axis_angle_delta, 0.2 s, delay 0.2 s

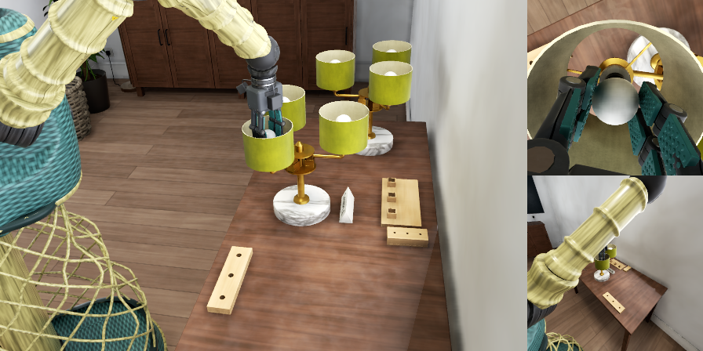R 650 -308 319, 0 1 -100, 98 19 0, 42. Base. Camera 144 -1369 937, 35 77 -53, 89 -46 -7

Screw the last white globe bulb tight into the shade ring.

position: 0.1 0.1 -0.1; rotation: 0.00 0.00 -1.00 51.1; gripper: 3.9
base: 0.0 0.0 0.0
